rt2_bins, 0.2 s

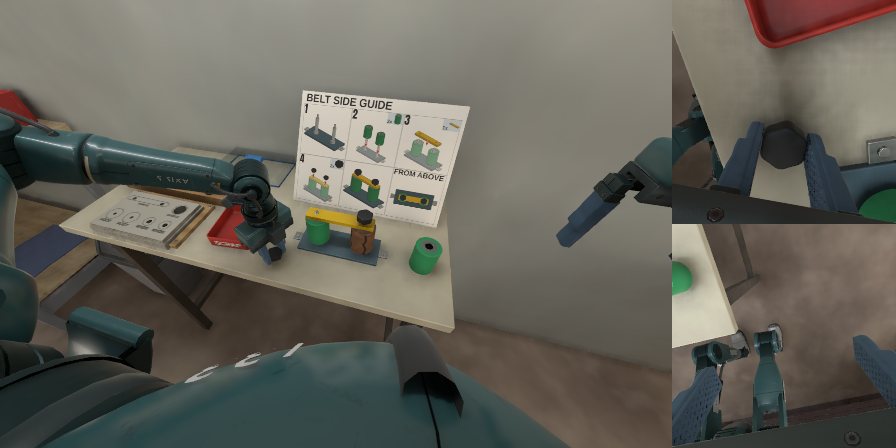R 373 -267 247, -1 0 -100, 0 -100 0, 110. L 390 256 18, 1 0 -100, 92 -40 1, 34. Base. Head 16 46. Camera 106 22 469, 67 19 -72, 27 -96 0

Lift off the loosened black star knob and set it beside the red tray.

0 128 128 128 128 128 128 0 128 128 128 128 128 128 251 128 128 128 128 128
